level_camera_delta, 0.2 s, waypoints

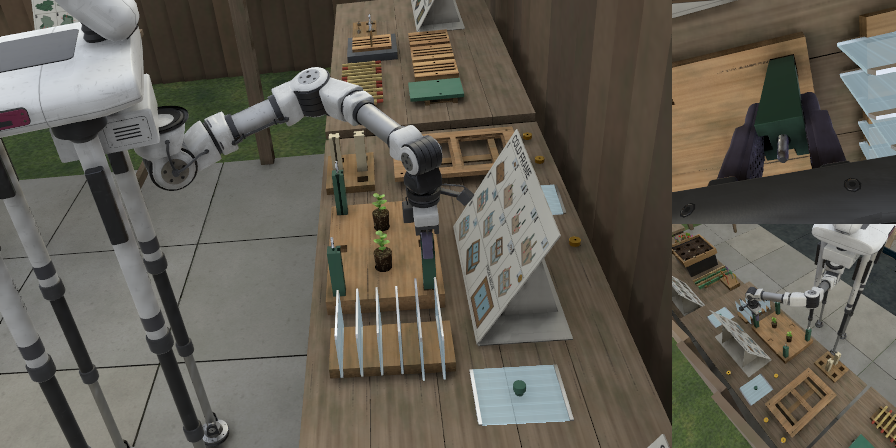R 89 913 1214, 1 100 0, -2 0 -100, 28. Base. Camera 1058, -6 56 82, 99 11 0

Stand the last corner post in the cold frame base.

R500502500500500500472 B500500500
